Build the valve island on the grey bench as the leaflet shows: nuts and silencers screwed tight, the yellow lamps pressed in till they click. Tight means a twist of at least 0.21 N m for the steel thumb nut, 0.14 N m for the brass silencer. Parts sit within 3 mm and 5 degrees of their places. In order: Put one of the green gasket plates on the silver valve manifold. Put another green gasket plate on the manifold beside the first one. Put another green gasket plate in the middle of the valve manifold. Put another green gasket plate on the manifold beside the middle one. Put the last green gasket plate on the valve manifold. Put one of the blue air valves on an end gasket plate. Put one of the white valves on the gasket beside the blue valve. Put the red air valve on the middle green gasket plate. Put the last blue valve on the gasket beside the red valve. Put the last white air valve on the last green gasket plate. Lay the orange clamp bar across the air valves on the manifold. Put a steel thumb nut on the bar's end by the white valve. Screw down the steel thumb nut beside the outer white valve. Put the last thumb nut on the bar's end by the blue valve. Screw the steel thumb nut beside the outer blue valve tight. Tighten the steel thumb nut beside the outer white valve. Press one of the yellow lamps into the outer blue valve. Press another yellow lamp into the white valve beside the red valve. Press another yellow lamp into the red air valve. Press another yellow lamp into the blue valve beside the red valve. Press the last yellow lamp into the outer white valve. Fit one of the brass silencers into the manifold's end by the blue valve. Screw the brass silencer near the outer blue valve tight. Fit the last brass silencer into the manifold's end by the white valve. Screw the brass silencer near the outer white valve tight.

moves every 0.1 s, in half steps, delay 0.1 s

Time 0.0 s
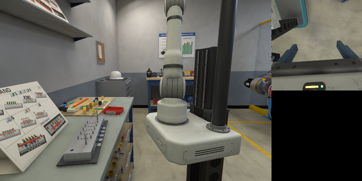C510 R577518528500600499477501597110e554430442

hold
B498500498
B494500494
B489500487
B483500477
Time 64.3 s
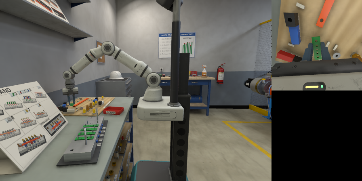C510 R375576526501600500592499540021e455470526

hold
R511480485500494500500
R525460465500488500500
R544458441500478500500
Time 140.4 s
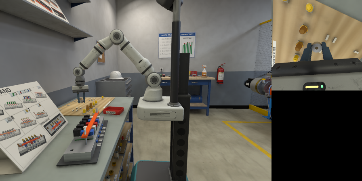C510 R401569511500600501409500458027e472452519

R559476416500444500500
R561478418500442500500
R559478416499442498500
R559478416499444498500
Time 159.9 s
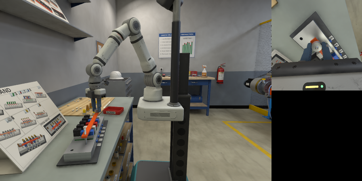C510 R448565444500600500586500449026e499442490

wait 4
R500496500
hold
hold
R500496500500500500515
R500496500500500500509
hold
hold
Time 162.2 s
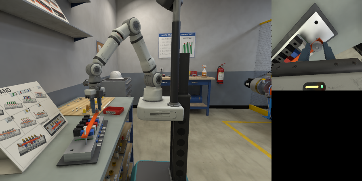C510 R448565444500600500553500585035e499442490

R500500500500384500500
R500498500500384500500
R500498500500382500500
R500500500500382500500
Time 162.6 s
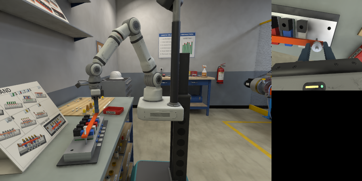C510 R448565444500600500459500591035e499442490

R500500500500382500500
R500500500500382500500
R501500502500382500500
R501500502500382500500
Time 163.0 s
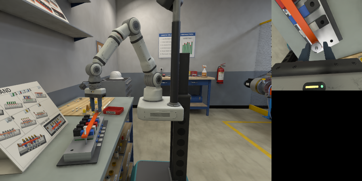C510 R448565444500600500407500536035e499442490

R500500500500382500500
R500498500500382500500
R500498500500382500500
R500500500500382500500
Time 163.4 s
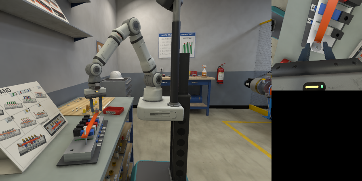C510 R448565444501600501419501442035e499442490

R500500500500384500500
R500500500500384500500
R500500500498382501500
R502500499498382501500
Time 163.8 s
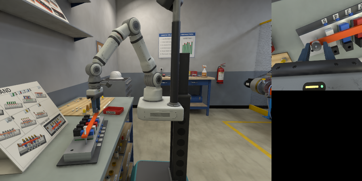C510 R448565444500600501492501400035e499442490

R500500500500408500479
R500498500500454500500
hold
hold
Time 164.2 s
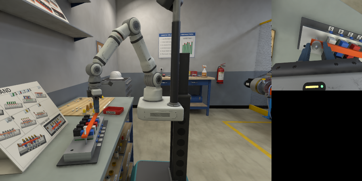C510 R448565444500600501544501410029e499442490

hold
hold
R500500500500528500500
R500500500500574500500
R502500499500606500500
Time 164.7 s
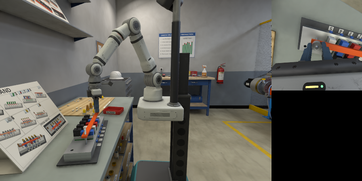C510 R448565444500600501537501407027e499442490

R502500499500616500500
R502500499500618500500
R502500499500618500500
R500500497500618500500
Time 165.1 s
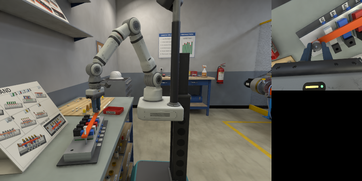C510 R448565445500600501456501410026e499442490

R500500497500618500500
R500500497500618500500
R500500497500618500500
R500500497500618500500
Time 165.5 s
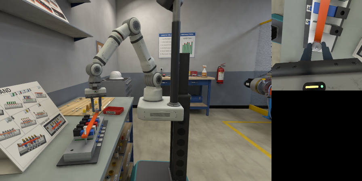C510 R448565445500600501406500466026e499442490

R500500497500618500500
R497500497500618500500
R497500497500618500500
R497500497498618501500
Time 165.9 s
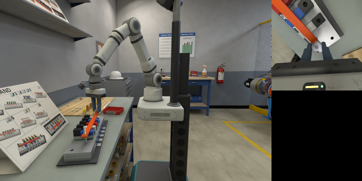C510 R449565445500600501420500560026e499442490

R497500497498618501500
R497500497501618502500
R497500497501618502500
R497500500500618500500
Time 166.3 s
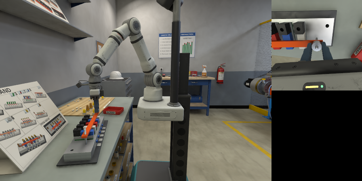C510 R449565444501600501495499600026e499442490

R497500500498618501500
R497500500500618503500
R497500500501618502500
R497500500500618500500
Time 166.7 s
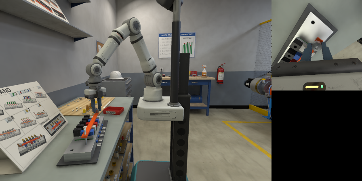C510 R449565444501600501566499575026e499442490

R497500500500618500500
R498500501500618500500
R498500501500618500500
R500500500500592500500
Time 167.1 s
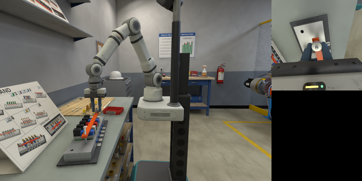C510 R448565444500600501600500497026e499442490

R500500500500544500500
R500500500500512500500
hold
hold
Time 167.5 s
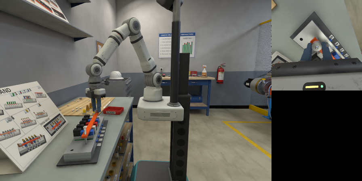C510 R448565444500600500585500447026e499442490

R500500500500500500514
R500500500500500500509
hold
hold
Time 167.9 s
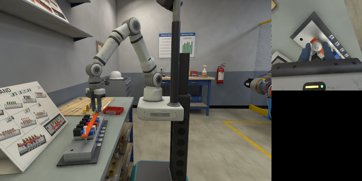C510 R448565444500600500585500447034e499442490

R500486500
R500464500
R493450514500496500500
R482448537503488500500
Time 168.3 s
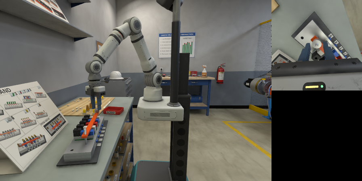C510 R448560444500600500585500447035e500441491

R468464563503482500505
R455488585502476499500
R450506597502472499500
R447512600502472499500
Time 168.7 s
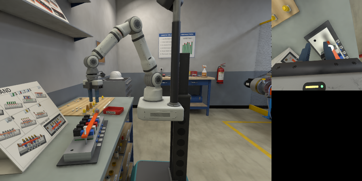C510 R440554459501600501592500461035e501438499

R448510599503472500505
R448510599503472500500
R447512600503472500500
R447512600503472500500
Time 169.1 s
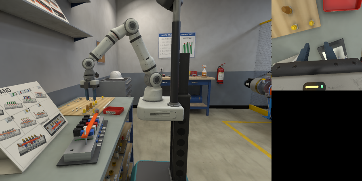C510 R429557481501600502598499481040e496438506

R447512600504472502500
R448512599504470502500
R447512600503470500503
R447512600504472499500
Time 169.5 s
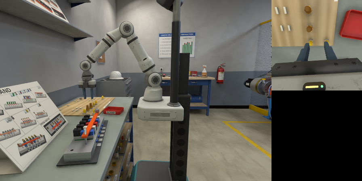C510 R417559502500600504600500502040e489441514

R447512600504472502500
R447510597504472502495
R447510600503472500500
R447512600503472500500
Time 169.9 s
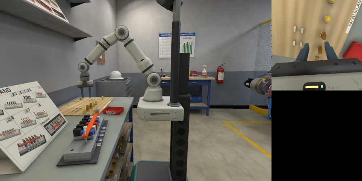C510 R406562524500600506597499523041e481445522

R447512600503472503500
R445510598503472503500
R445510598504472502500
R445512598504472502500
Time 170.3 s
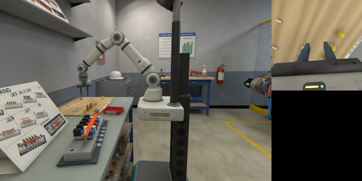C510 R394564546498600507590499543038e473451532

R447512600503472503500
R447510600501472502500
R447510600501472502500
R445512598503472503500
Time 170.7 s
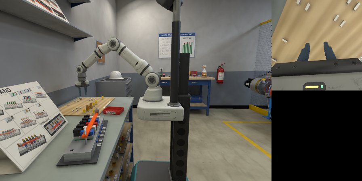C510 R382567567496600507579499561038e465461542

R445512598503472503500
R445510598503470503500
R447510597503472503500
R450510592503474503500
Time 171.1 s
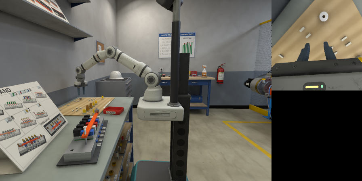C510 R370570589493600507564500577038e458474553

R460510575503478503500
R470508553501484502500
R481502530501492502500
R493500514
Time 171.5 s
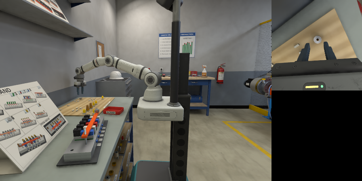C510 R363572603491599506552500585038e452491562

hold
hold
hold
hold
R500524497
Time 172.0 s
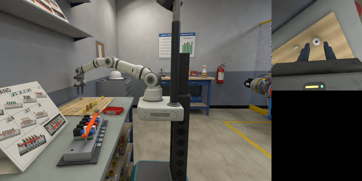C510 R362572604490599507552499585038e452493563

R500548497
R500558497
R502548499
R502536499
